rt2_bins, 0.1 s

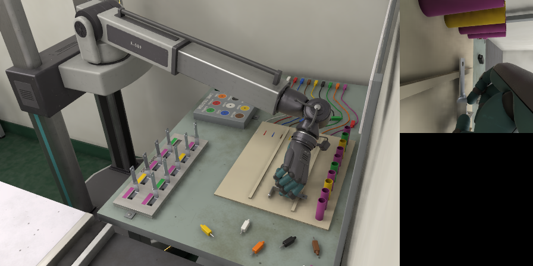R 769 -264 814, -59 -34 -73, 50 -87 1, 5, tips 18 31 104, 18 65 105, 6 36 87, -8 32 78, -18 32 70. Base. Camera 959 -972 1517, -41 71 -57, 89 45 -7

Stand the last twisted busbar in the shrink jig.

0 128 128 127 128 128 128 243 128 128 128 128 128 128 128 128 128 128 128 128 128 128 128 128 128 128
